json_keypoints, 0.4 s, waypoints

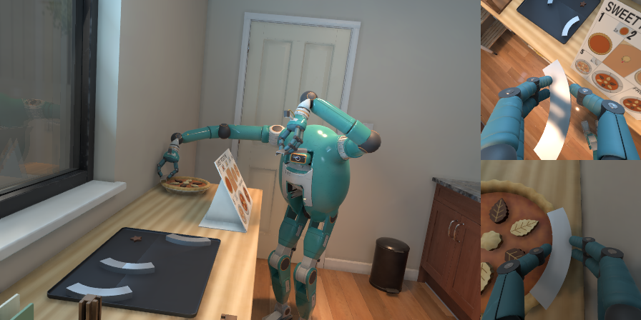R 637 -495 69, 49 35 -79, 69 -71 12, 27, tips 0 -22 145, 12 21 146, -12 23 146. L 579 235 337, 53 2 -85, -20 -97 -14, 27, tips 0 22 145, 12 -21 146, -12 -24 146. Base. Camera 1638 1020 496, -71 -68 -17, -70 70 10
{"right": {"points": [577.7, -537.3, 164.1, 620.8, -478.2, 66.1, 653.4, -511.8, 71.5], "thumb": [0.0, -22.4, 145.1], "index": [11.5, 20.6, 146.1], "middle": [-11.5, 23.1, 146.4]}, "left": {"points": [515.6, 233.4, 438.9, 574.3, 212.6, 333.6, 583.8, 257.9, 340.4], "thumb": [0.0, 21.7, 144.7], "index": [11.5, -20.8, 146.4], "middle": [-11.5, -23.6, 146.4]}, "base": [0.0, 0.0, 0.000]}

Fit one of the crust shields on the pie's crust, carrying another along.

{"right": {"points": [579.8, -531.0, 159.2, 627.6, -477.6, 61.7, 650.9, -499.6, 66.5], "thumb": [0.0, -16.5, 143.0], "index": [11.5, 18.7, 145.8], "middle": [-11.5, 16.4, 144.5]}, "left": {"points": [515.9, 233.7, 438.7, 576.0, 220.2, 334.6, 582.5, 250.9, 339.2], "thumb": [0.0, 17.4, 142.9], "index": [11.5, -20.3, 146.1], "middle": [-11.5, -15.7, 144.4]}, "base": [-0.1, 0.1, 0.000]}
